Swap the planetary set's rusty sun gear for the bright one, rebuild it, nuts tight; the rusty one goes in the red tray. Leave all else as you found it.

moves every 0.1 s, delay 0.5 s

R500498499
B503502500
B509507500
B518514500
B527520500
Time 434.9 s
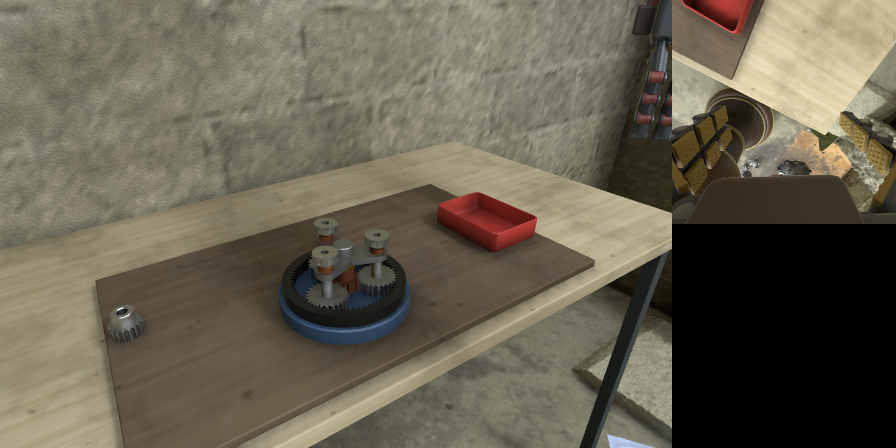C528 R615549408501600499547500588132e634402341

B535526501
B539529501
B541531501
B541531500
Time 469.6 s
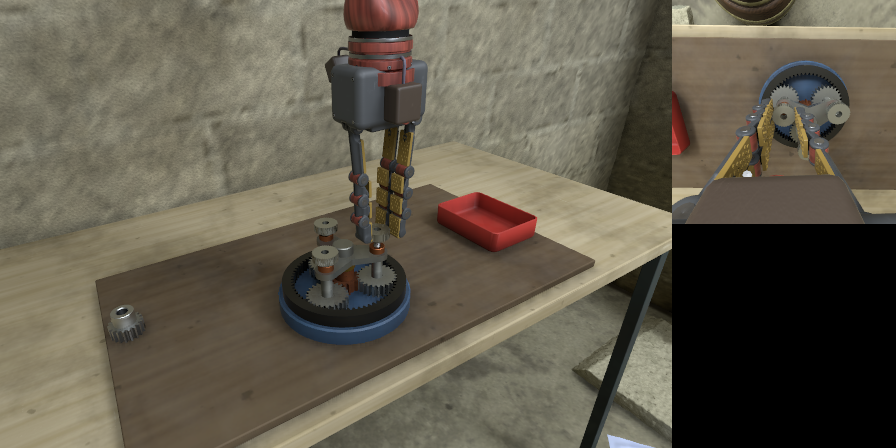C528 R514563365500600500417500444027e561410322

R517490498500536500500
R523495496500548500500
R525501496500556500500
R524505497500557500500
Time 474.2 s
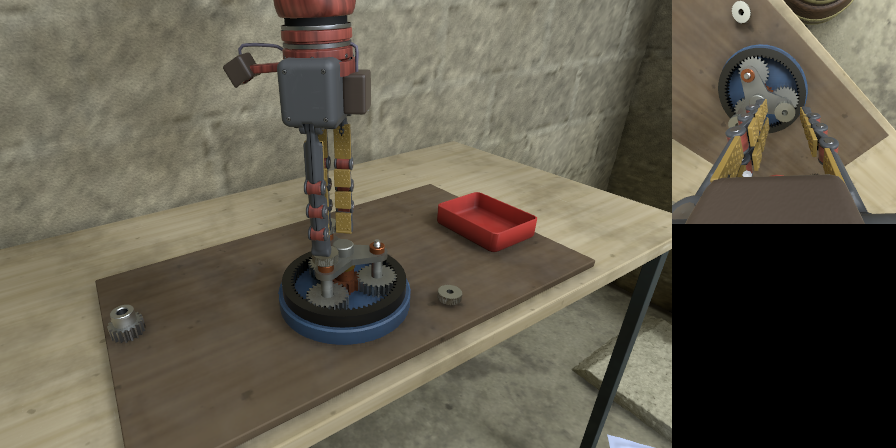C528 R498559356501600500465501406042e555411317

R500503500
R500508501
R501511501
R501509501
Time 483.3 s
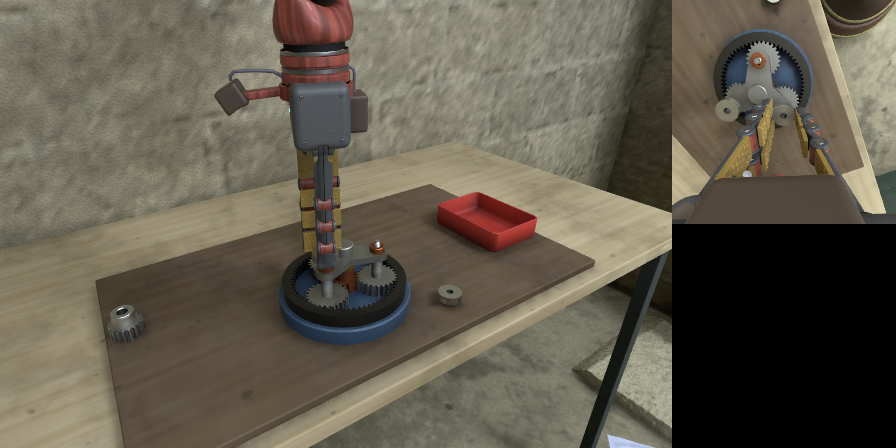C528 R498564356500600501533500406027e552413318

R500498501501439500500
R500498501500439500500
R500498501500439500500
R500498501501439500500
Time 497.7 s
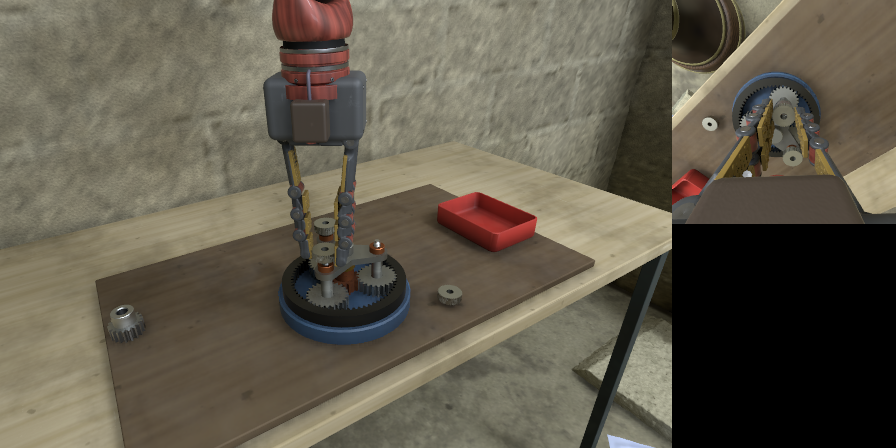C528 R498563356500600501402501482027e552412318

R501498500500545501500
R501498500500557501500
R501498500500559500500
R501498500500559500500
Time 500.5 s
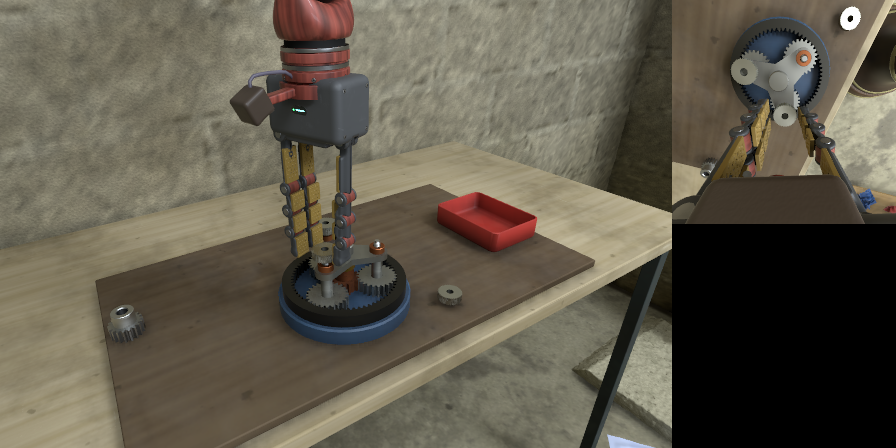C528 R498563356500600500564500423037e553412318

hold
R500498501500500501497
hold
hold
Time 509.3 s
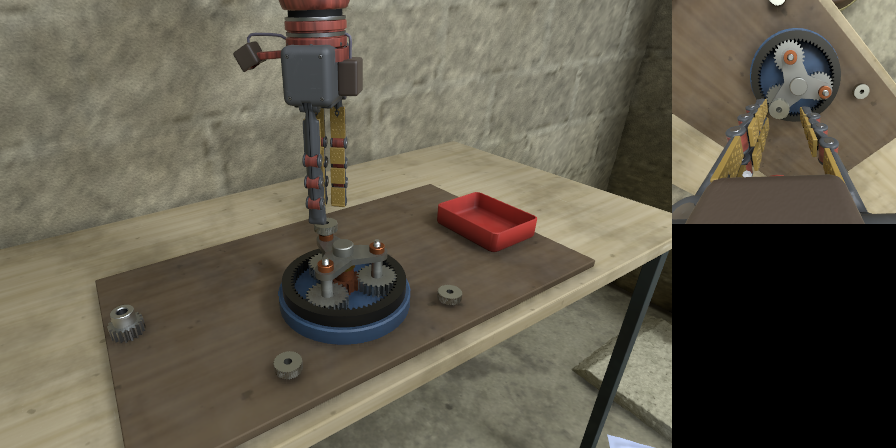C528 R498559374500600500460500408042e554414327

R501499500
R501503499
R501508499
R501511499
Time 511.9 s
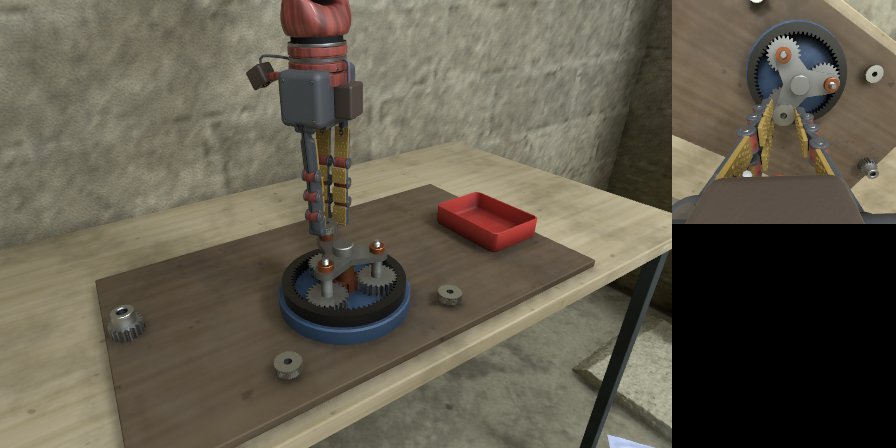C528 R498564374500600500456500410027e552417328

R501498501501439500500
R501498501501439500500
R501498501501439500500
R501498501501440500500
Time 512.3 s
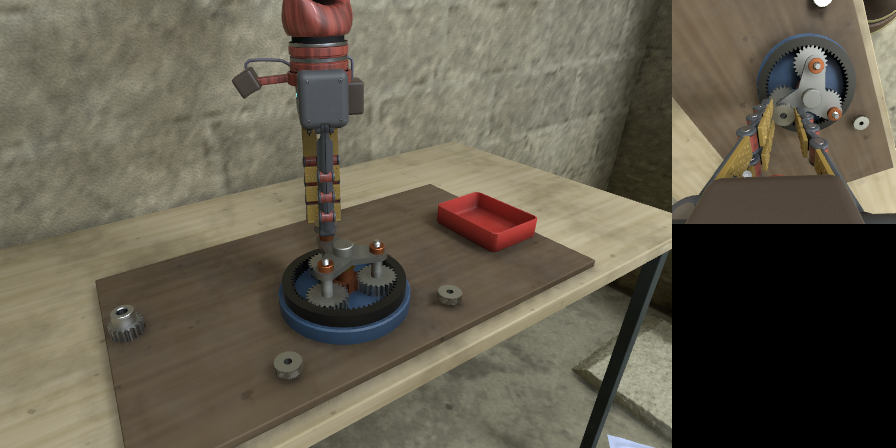C528 R498564374500600500543500410027e552417328

R501498501501440500500
R501498500501439500500
R501498500501439500500
R501498500501439500500
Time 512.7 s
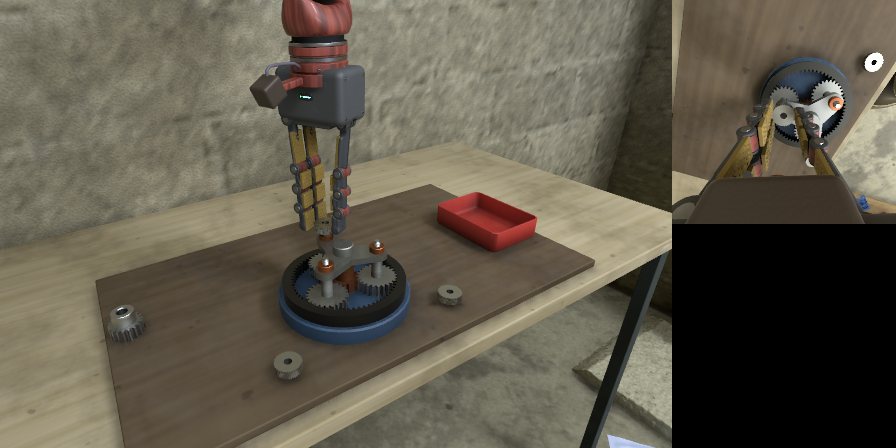C528 R498564374500600499592499461027e552417328

R501498500501440500500
R501498500501440500500
R501498500501440500500
R501498500501440500500
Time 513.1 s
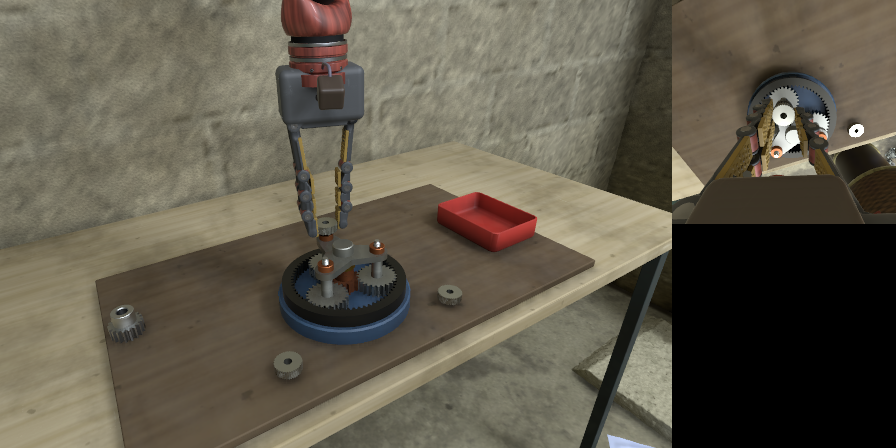C528 R498564374501600500591500542027e552417328

R501498500501440500500
R501498500501440499500
R501498500501440499500
R501498500501440500500
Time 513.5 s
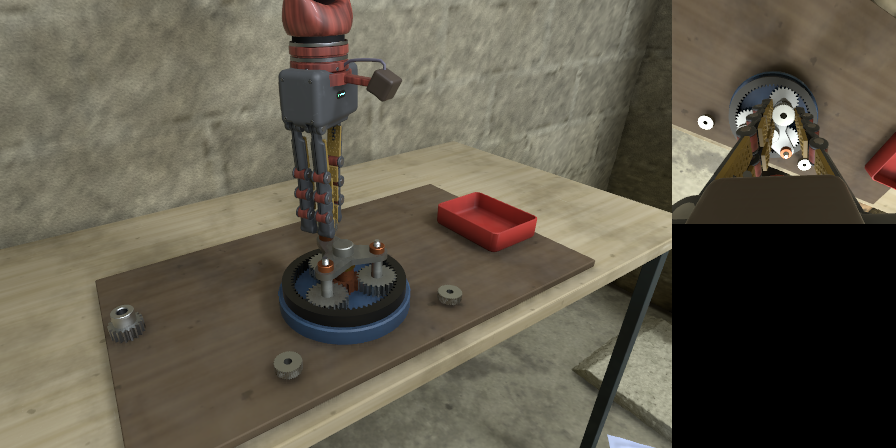C528 R498564374500600500530500595027e553417328

R501498500501440500500
R501498500501440500500
R501498500501440500500
R501498500501441500500
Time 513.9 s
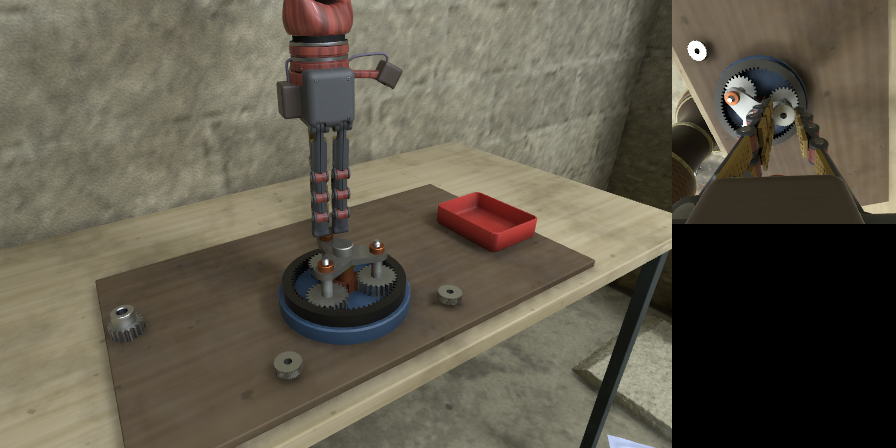C528 R498564374501600500442500581027e552417328

R501498500501441500500
R502498500501444500510
R502498500500464500500
R502498500500490500500
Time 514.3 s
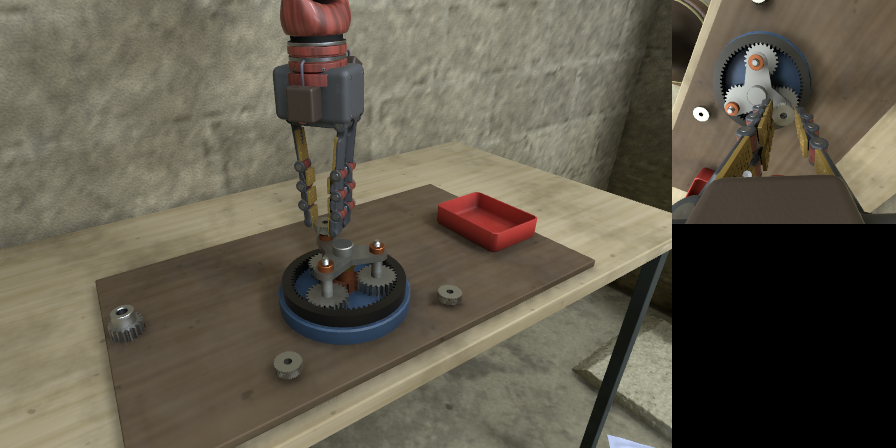C528 R498564374501600500402500522027e552417328

R502498500500522500500
R501499500500545500500
R500499499500557500500
R500499499500559501500
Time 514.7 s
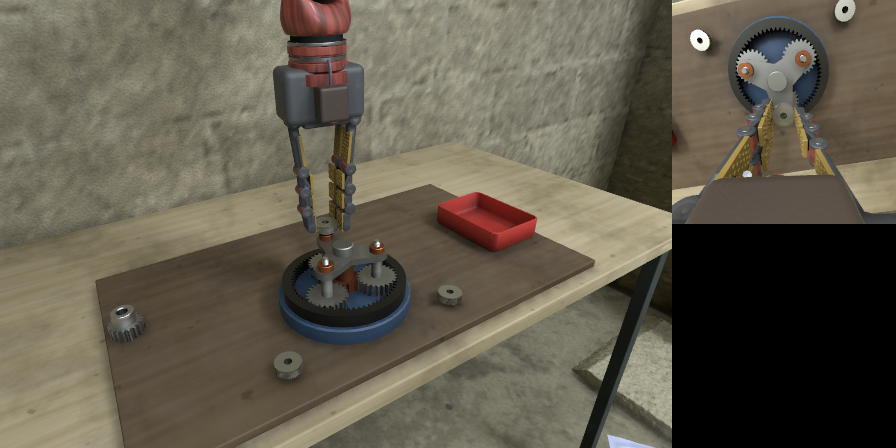C528 R498564374500600500417500444027e552417328

R500498499500559501500
R501498500500560500500
R501498500500560500500
R501499499500560500500
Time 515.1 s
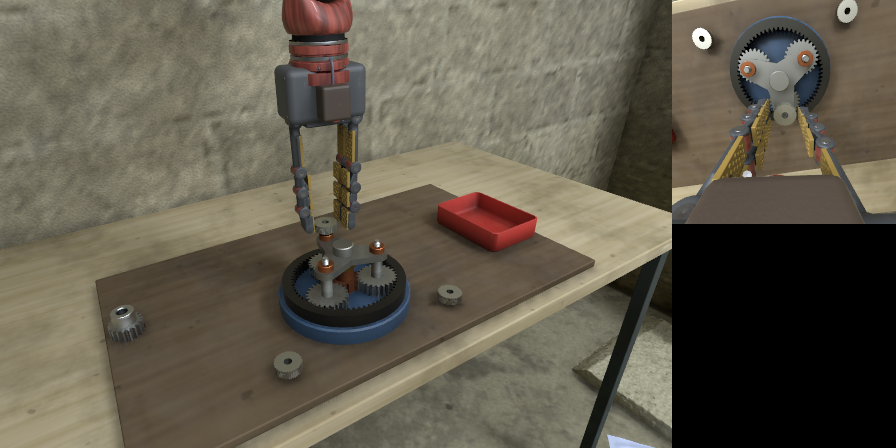C528 R498564374500600500402500479037e552417328

R501499499499559501500
R501498499499559501500
R501498500500559500500
R501498500500559500500
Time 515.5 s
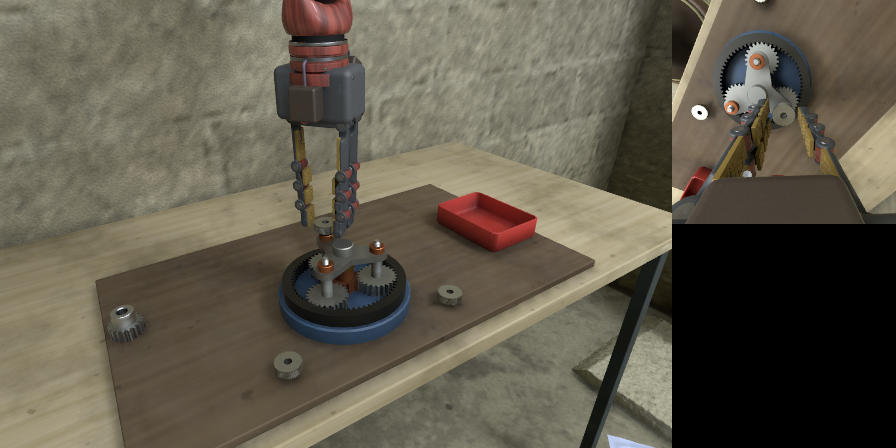C528 R498564374500600501425500566037e552417328

R501499499500560500500
R501498499500560501500
R501498499499559501500
R501498500499559501500
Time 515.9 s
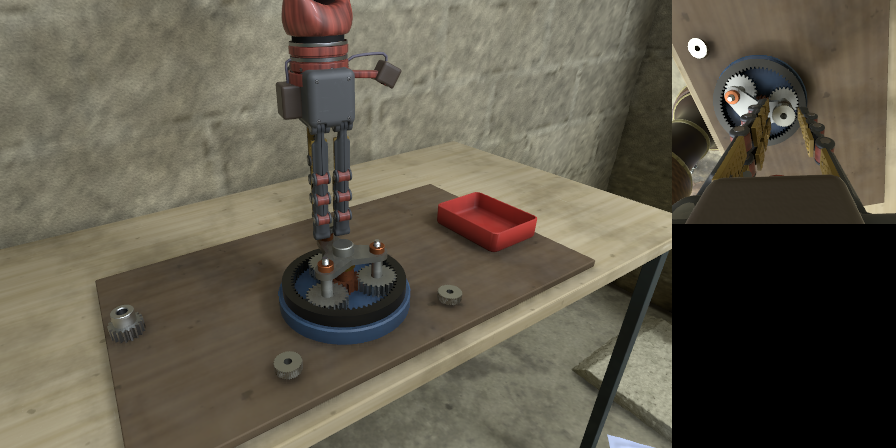C528 R498564374500600500497500600037e552417328

R501499500499560500500
R501499500500560500500
R501498499500559500500
R501498499500559501500
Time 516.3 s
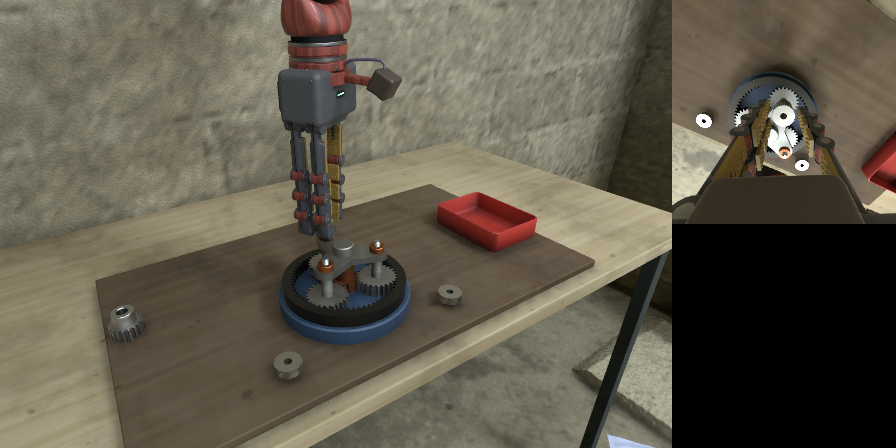C528 R498564374500600501564499577037e553417327

R501498499500559501500
R501499499499560500500
R501498499499560500500
R500499500500559500500
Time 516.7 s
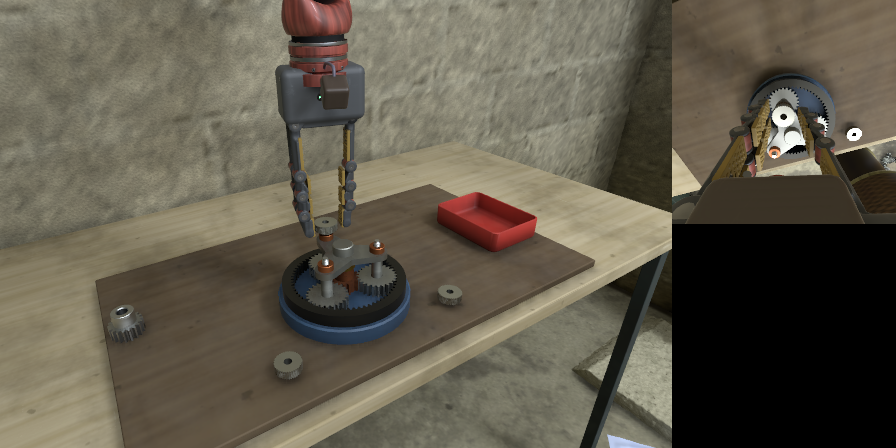C528 R498564374500600501600500506037e552417328

R500498500500559501500
R501498499500556501487
R501498499500538500500
R501499499500517500500
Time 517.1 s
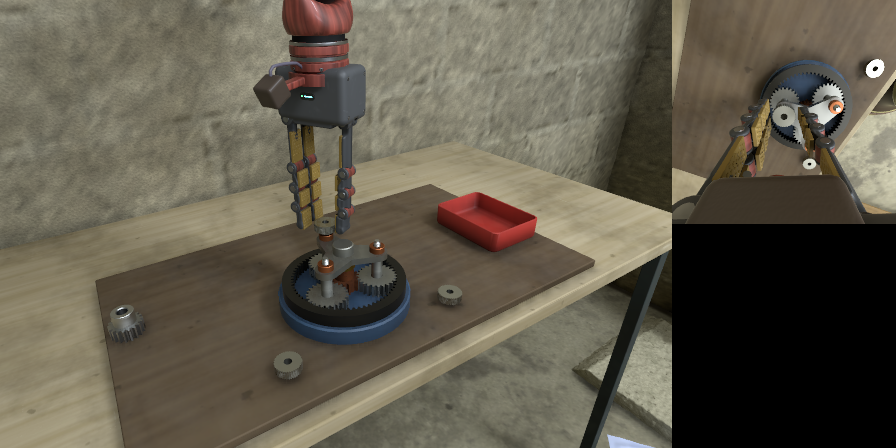C528 R498564374500600500564500423037e552417328

R500499500500504500500
R501498500
hold
hold
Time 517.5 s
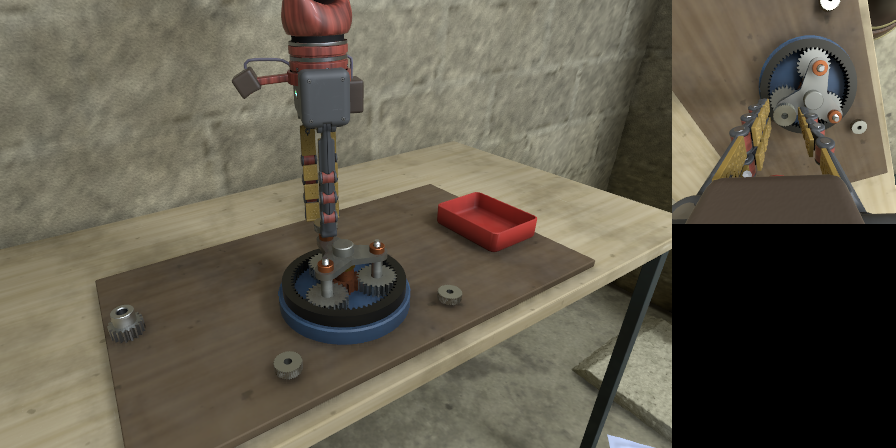C528 R498564374500600500502500400037e553417328

hold
hold
R501498500501477500500
R501498500501454500500
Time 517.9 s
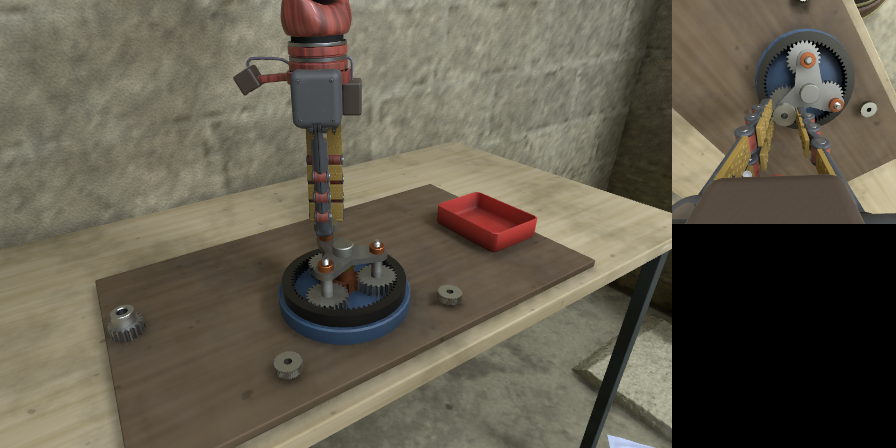C528 R498564374500600500494500400027e552417328

R501498501501441500500
R501498501500440500500
R501498501501440500500
R501498501501440500500
R501498501501440500500
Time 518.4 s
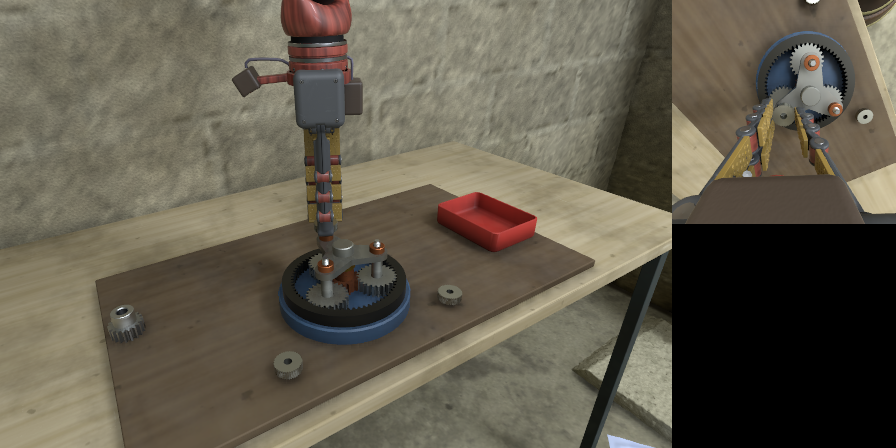C528 R498564374500600500524500403027e552417328

R501498501501440500500
R501498500501440500500
R501498500501440500500
R501498500501440499500
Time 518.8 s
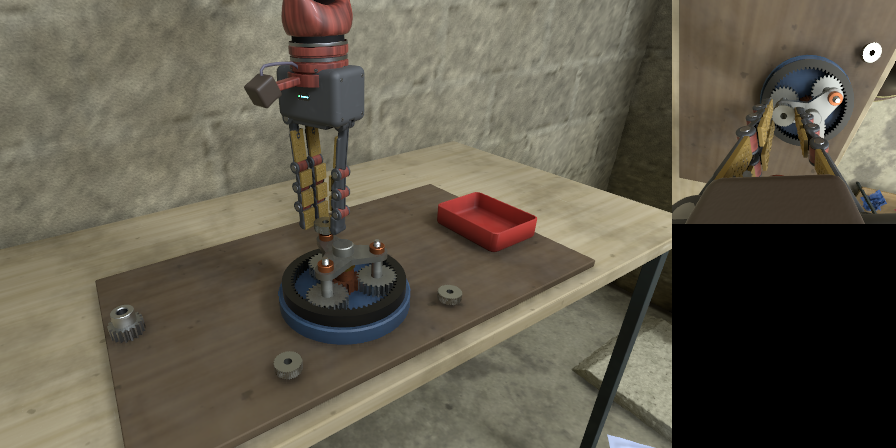C528 R498564374500600500592500461027e552417328

R501498500500440499500
R501498500500440499500
R501498500500440500500
R501498500501440500500
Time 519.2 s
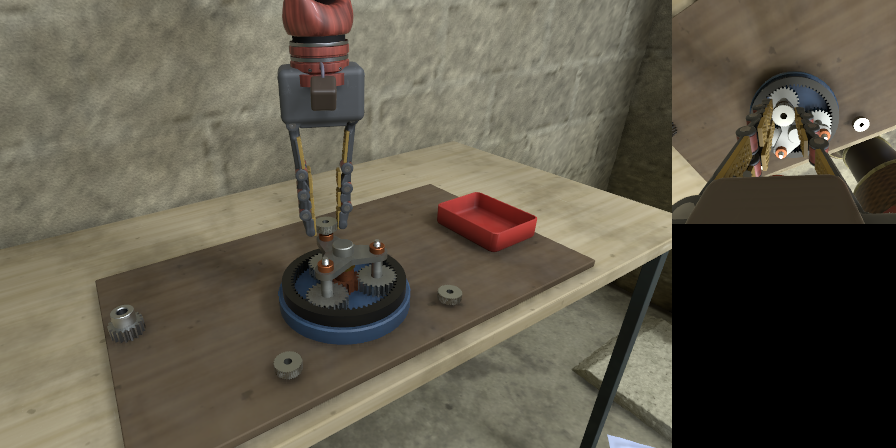C528 R498564374500600500595500532027e553417328

R501498500501440500500
R501498500501440500500
R501498500501440500500
R501498500501440500500
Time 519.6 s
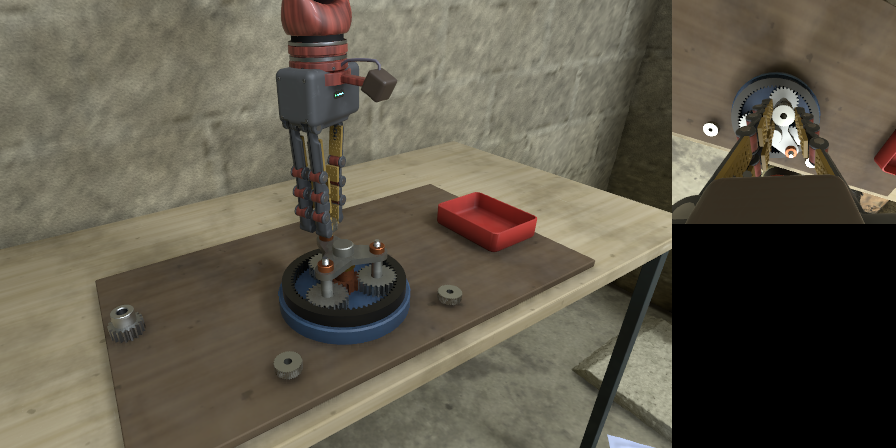C528 R498564374500600500541500591027e553417328

R501498500501440500500
R501498500501440500500
R501498500501440500500
R501498500501440500500
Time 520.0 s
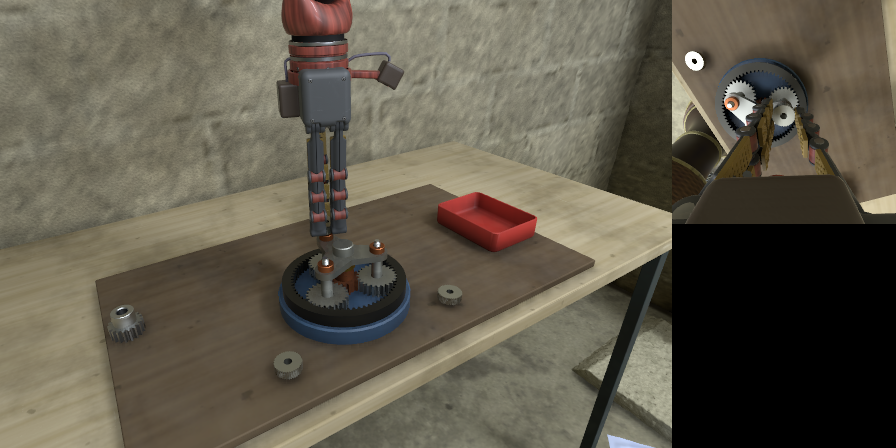C528 R498564374500600500460500592027e553417328

R501498500501440500500
R501498500501440500500
R501498500501444500510
R501498500501464500500
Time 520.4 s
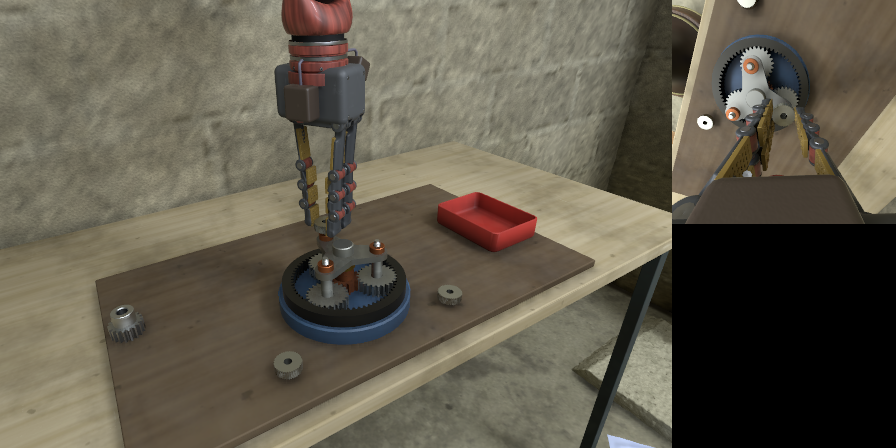C528 R498564374500600500405500532027e553417328

R501498500501490500500
R501498500500522500500
R502498500500545500500
R502499500500557500500
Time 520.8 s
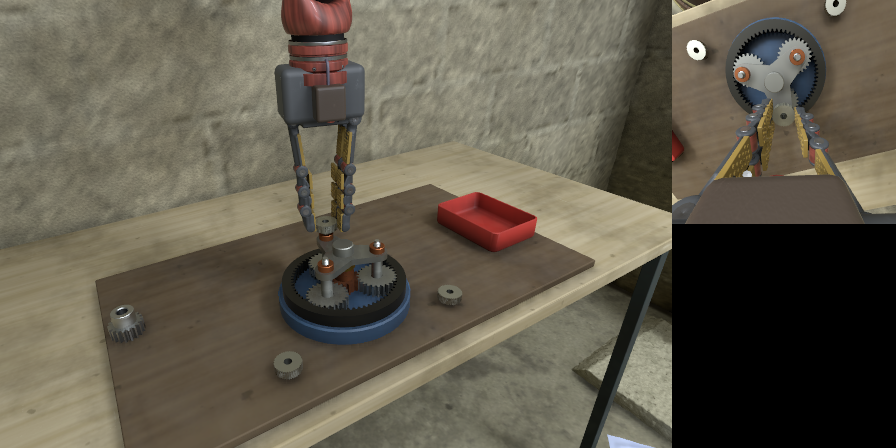C528 R498564374500600500411500454027e553417328

R501498499500559500500
R500498499500559500500
R500498499500560501500
R501499499500560501500
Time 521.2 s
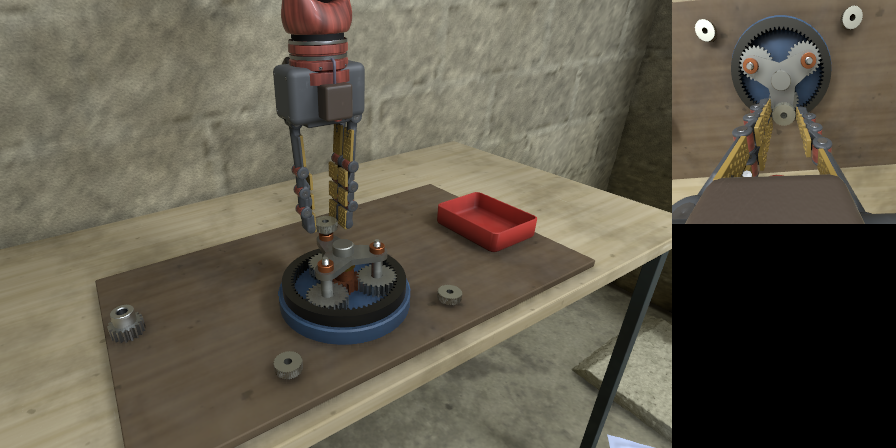C528 R498564374500600500405500470037e553417328

R502499500499560501500
R501498500499559500500
R501498500499559500500
R500498499500559500500
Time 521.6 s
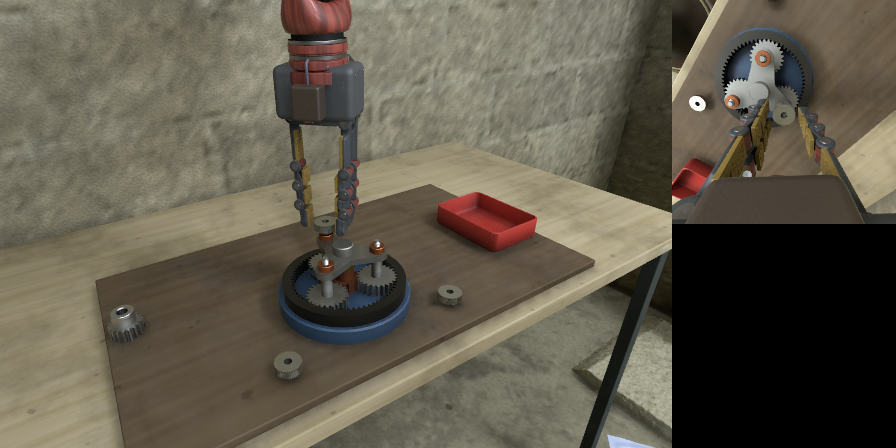C528 R498563374500600501413500549037e553417327

R501499499500560500500
R501498499500560500500
R501499499500559501500
R501498500500559501500
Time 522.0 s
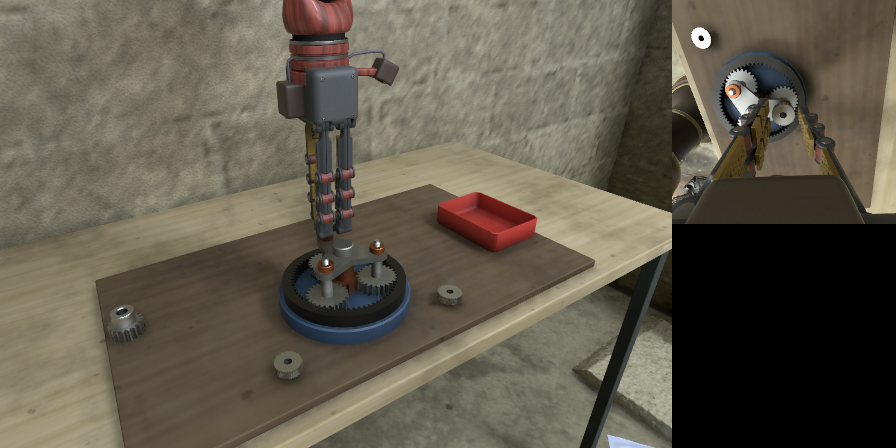C528 R498563374500600500476500597037e553417328

R501499499499559501500
R501498500499560500500
R501499499499560500500
R501498500500559500500
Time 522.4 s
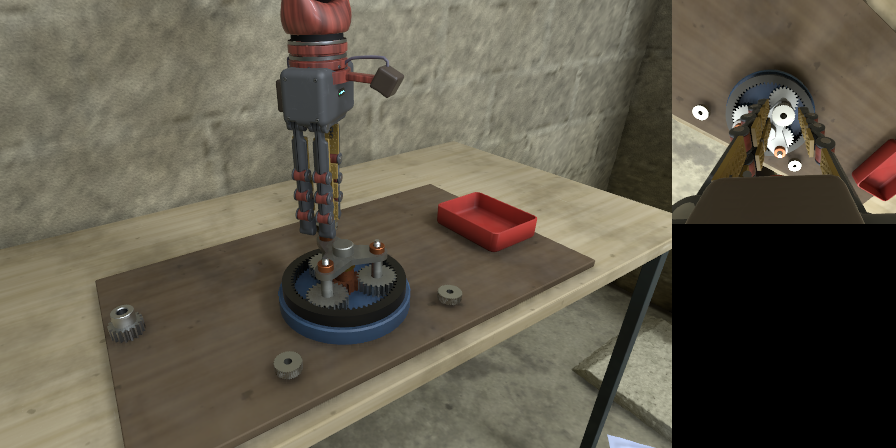C528 R498563374500600501555499583037e553417327

R501498499500559501500
R501498499500559501500
R501498499500560500500
R501499500500560500500
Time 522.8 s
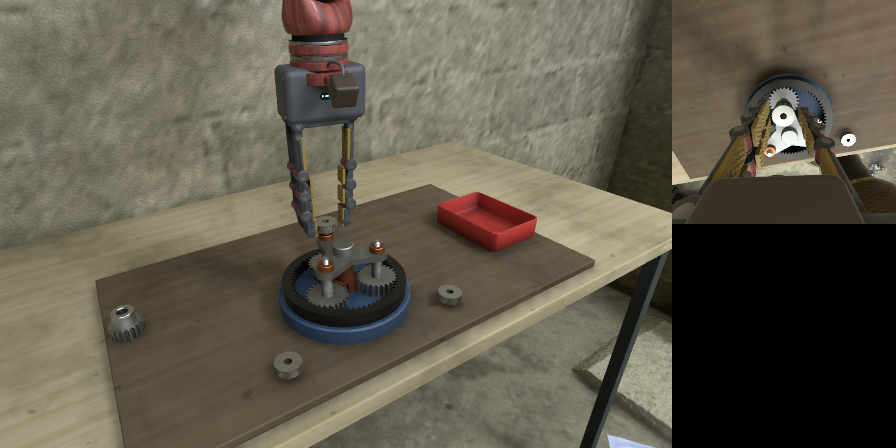C528 R498564374500600500599500516037e553417328

R500499500500556500487
R501499499500537501500
R501498499500517501500
hold
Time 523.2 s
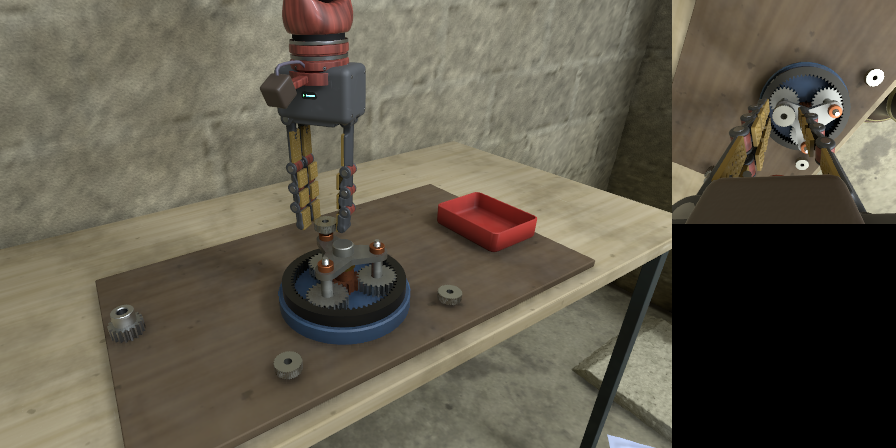C528 R498563374500600501572500430037e553417327

R501498500500501500500
hold
R500498500
hold
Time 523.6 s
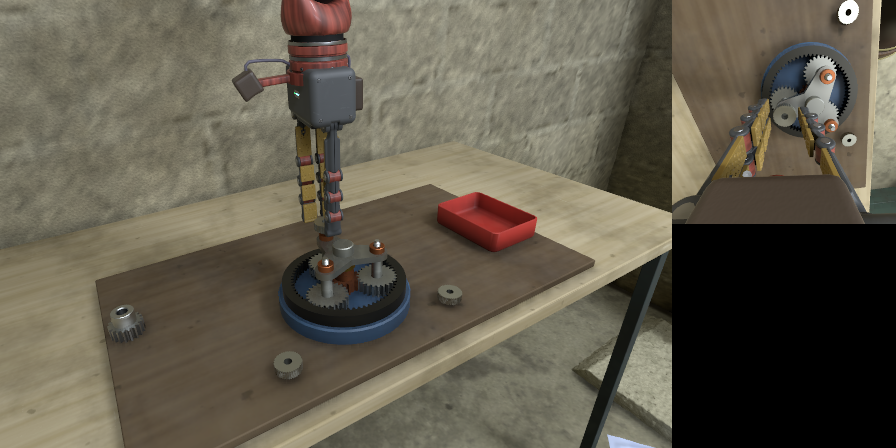C528 R498564374500600501536501407036e553417327

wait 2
R500498500500477500500
R500498500500454500500
R500498500500441500500
R500498500500440500500
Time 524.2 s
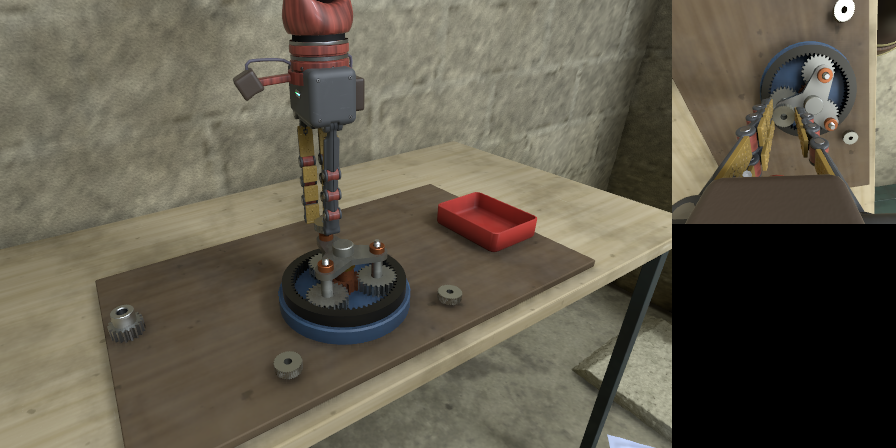C528 R498564374500600501535500406027e553417327

R500498500501439500500
R501498499501440500500
R501498499501440500500
R501498499500440500500
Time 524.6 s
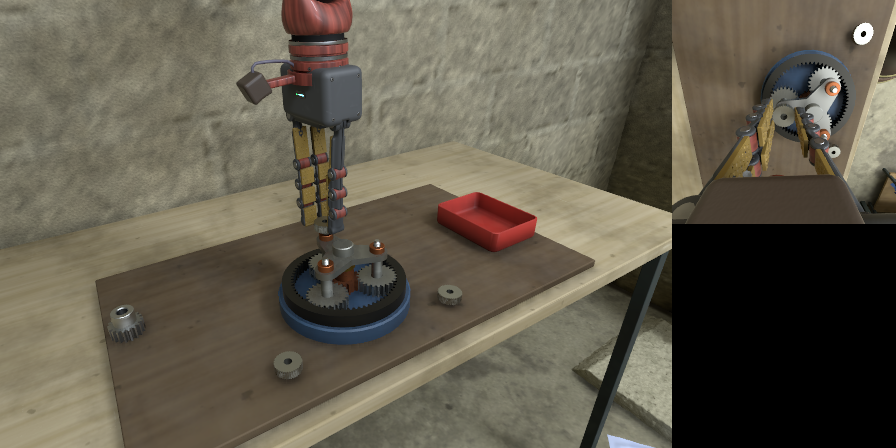C528 R498564374500600500575500434027e553417328

R501498499500440499500
R501498499500440499500
R501498499500440499500
R501498499500440500500
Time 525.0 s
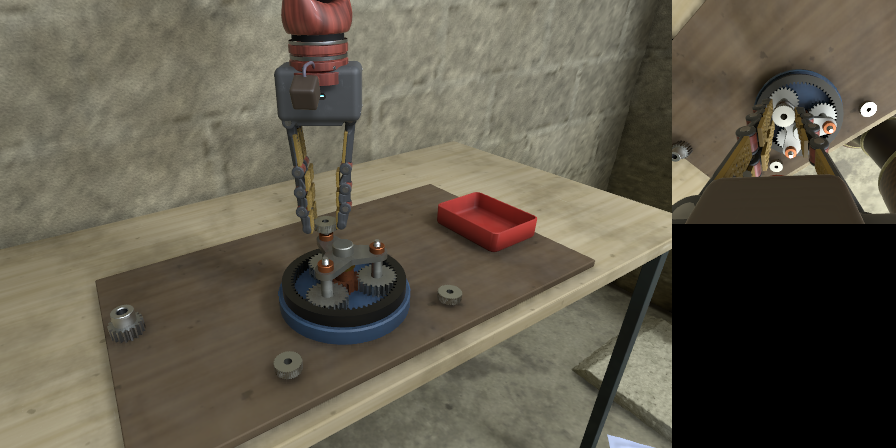C528 R498564374500600501599500511027e553417327

R502498499501440500500
R502498500501440500500
R502498500501440499500
R502498500501440499500
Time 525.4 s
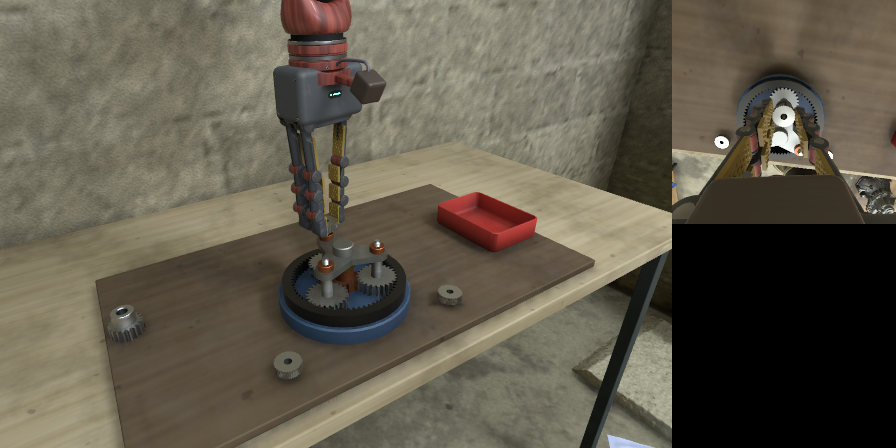C528 R498563374500600500550500587027e553417327

R502498500501440499500
R502498500501440500500
R501498500500440500500
R501498500501440500500
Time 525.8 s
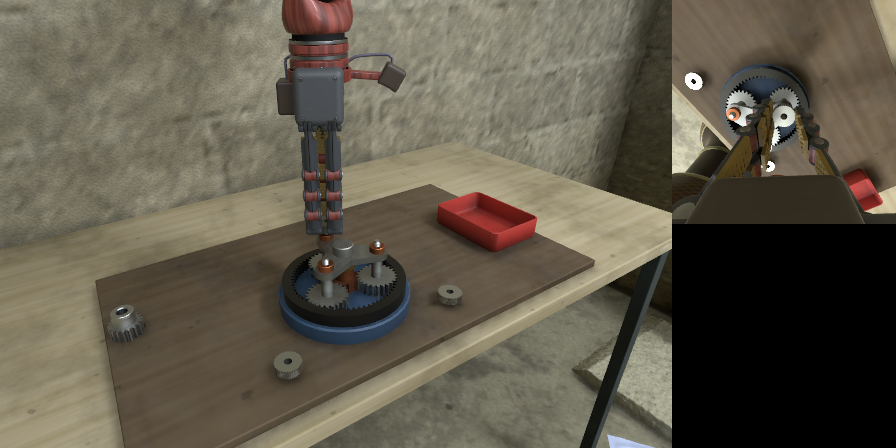C528 R498563374500600500470500595027e553417327

R501498500501440499500
R501498500501439500500
R501498501501440500500
R501498501501444500510
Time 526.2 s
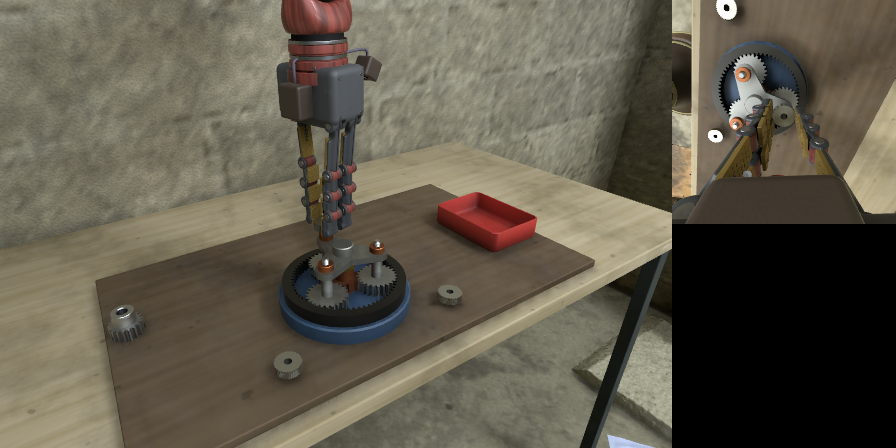C528 R498563374500600500414500551027e553417327

R501498500501464500500
R501498500500490500500
R501498500500522500500
R501498500500545500500
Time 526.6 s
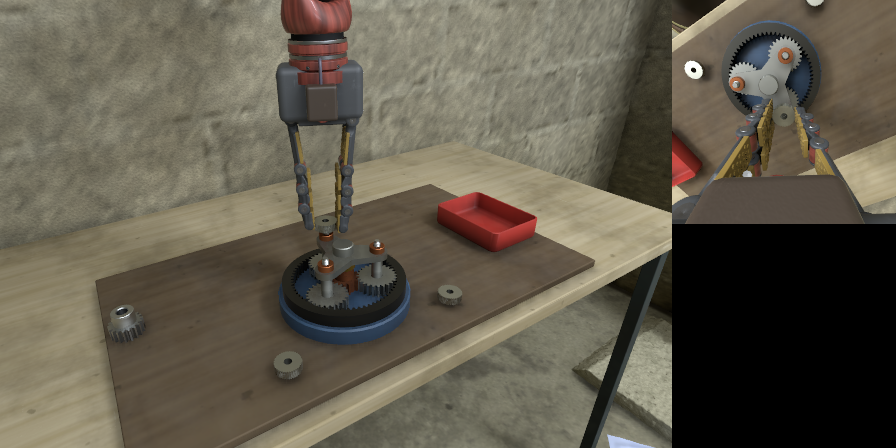C528 R498563374500600500404500471027e553417327

R501498500500557500500
R501499500500559500500
R501499500500560500500
R501499499500560501500
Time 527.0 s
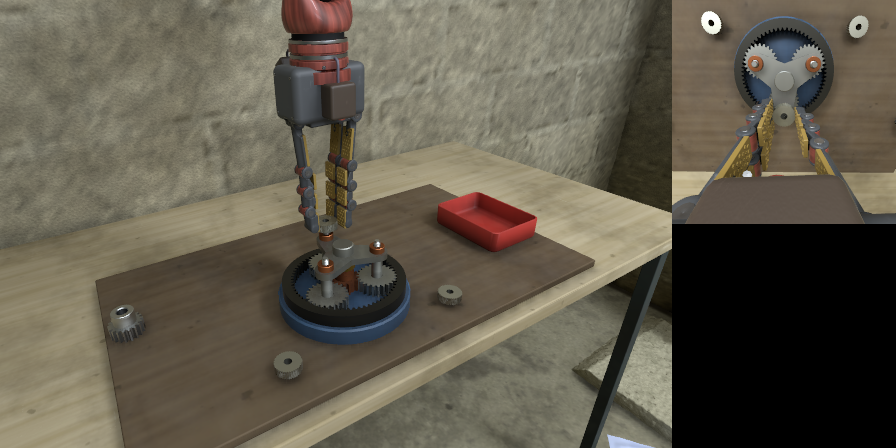C528 R498563374500600500408500460031e553417327

R501498499500559501500
R501498499500559500500
R501498500499560500500
R500499499499560500500
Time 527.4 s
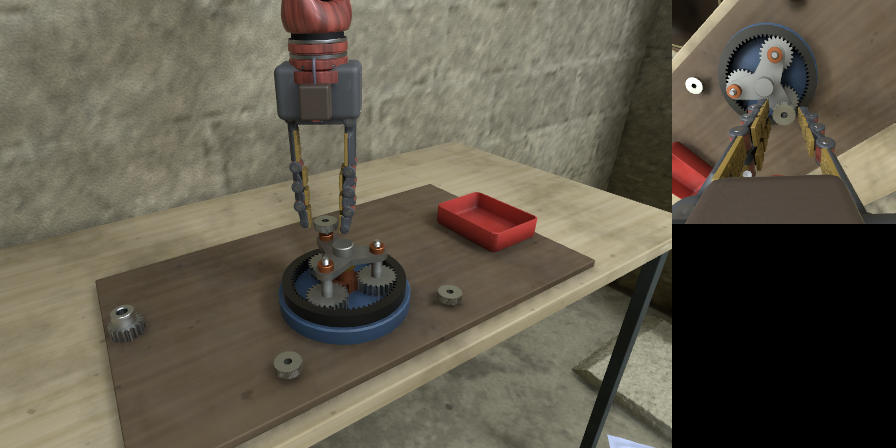C528 R498563374500600500405500530038e553417328

R501498500500559501500
R501498499500559500500
R501498499500559500500
R501499499500560500500
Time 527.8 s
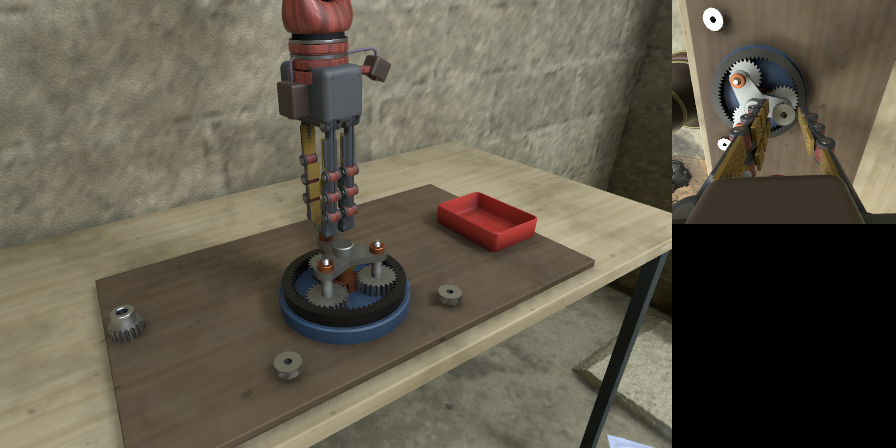C528 R498563374500600500457500590038e553417327

R501499500500560501500
R501498500499559501500
R501498500499559501500
R501498499500559500500
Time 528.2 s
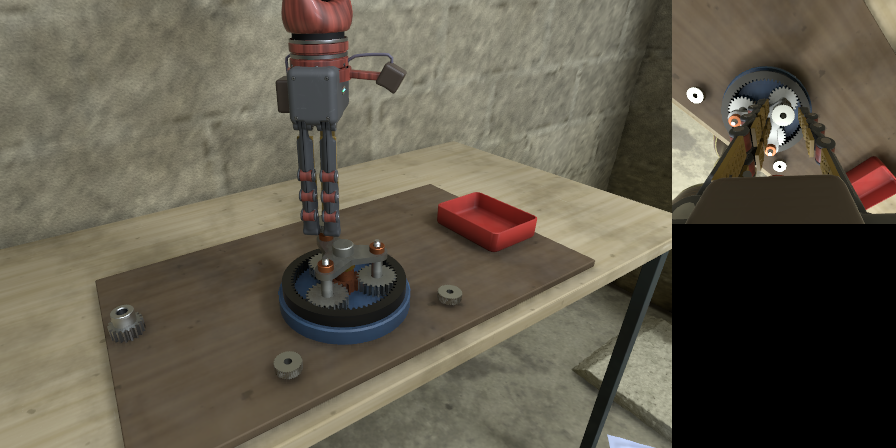C528 R498563374500600500537499593038e553417327

R501499499500560500500
R500498499500560500500
R501498499500560501500
R501498499500559501500
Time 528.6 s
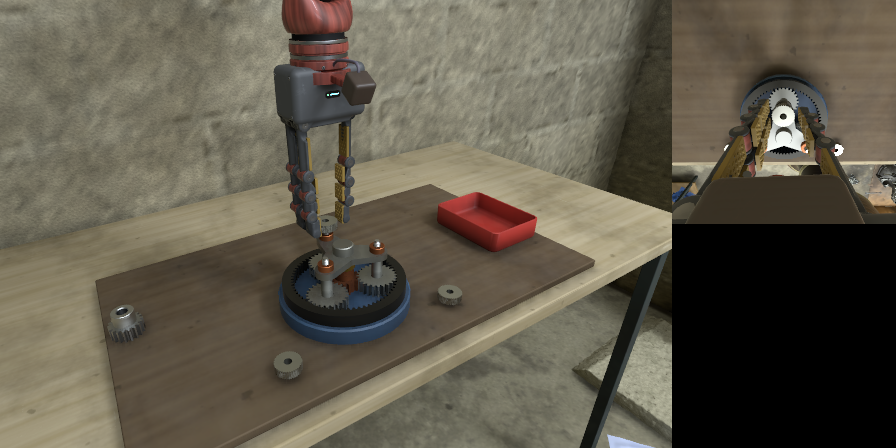C528 R498563374500600500597500526038e553417328

R501499499499559501500
R500498500499556500487
R501498500500538500500
R501498500500517500500
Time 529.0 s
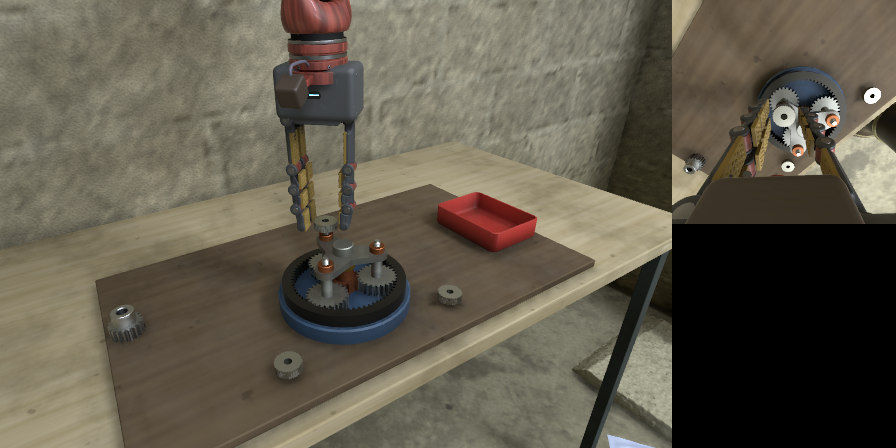C528 R498563374500600501585500447038e553417327

hold
hold
hold
hold
